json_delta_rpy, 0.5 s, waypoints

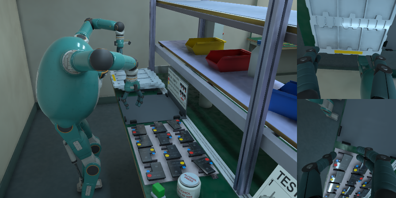R 302 -298 113, 2 0 -100, 93 36 2, 49, tips 0 -34 145, 12 32 147, -12 32 146. L 321 320 211, 0 1 -100, 0 -100 -1, 126, tips 0 75 145, 12 -74 146, -12 -74 146. Base. Camera 85 -1541 709, 22 89 -40, 97 -23 1

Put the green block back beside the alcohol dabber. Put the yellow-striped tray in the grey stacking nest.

{"right": {"position": {"x": -0.1, "y": -0.4, "z": 0.0}, "thumb": {"thumb_x": 0.0, "thumb_y": -0.5, "thumb_z": 0.3}, "index": {"index_x": 0.0, "index_y": 0.8, "index_z": -0.2}, "middle": {"middle_x": 0.0, "middle_y": 0.7, "middle_z": 0.4}}, "left": {"position": {"x": -0.2, "y": -0.4, "z": 0.2}, "thumb": {"thumb_x": 0.0, "thumb_y": -0.1, "thumb_z": -0.5}, "index": {"index_x": 0.0, "index_y": -0.6, "index_z": -0.4}, "middle": {"middle_x": 0.0, "middle_y": -0.6, "middle_z": -0.4}}, "base": {"forward": -2.2, "left": 59.6, "turn_left": 0.0}}
